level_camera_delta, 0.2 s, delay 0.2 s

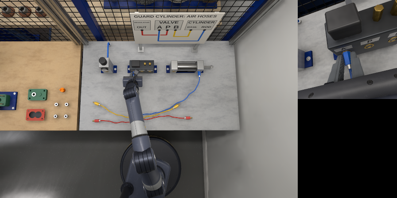R -95 1061 300, -1 73 68, 100 1 0, 16. Base. Camera 1125, 0 99 13, 100 0 0

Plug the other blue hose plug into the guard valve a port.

R499499497500500500517
